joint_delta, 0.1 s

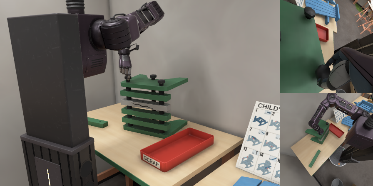R joints 108 3 -121 89 124 -80 -148, 424 28 1047, 19 17 -97, -75 -61 -26, 19, tips 12 18 105, 12 61 105, 5 38 53, -8 36 47, -18 35 43. Torso joints 767. Base. Camera -635 -665 1290, 83 49 -26, 50 -87 -4

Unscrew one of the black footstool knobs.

R504509490494540531600498t500499500i500501500m500500500r500500500l500500500 B500500500
